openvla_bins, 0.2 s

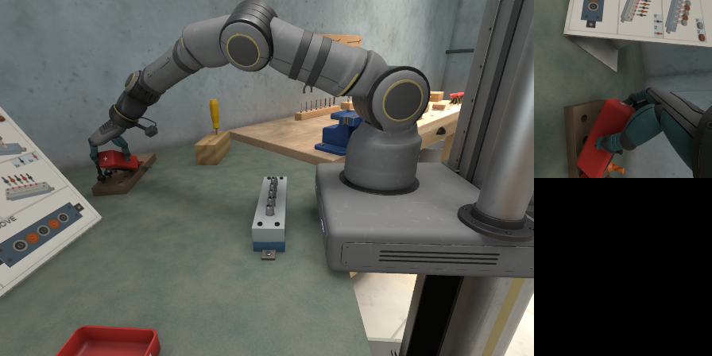R -412 -51 704, -23 64 73, -83 26 -49, 43, tips 22 1 104, 20 63 105, 6 49 110. Base. Camera 1167, -4 -92 -39

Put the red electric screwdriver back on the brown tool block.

128 128 128 128 128 128 89 128 128 128 128 128 128 128 128 128 128 128 128
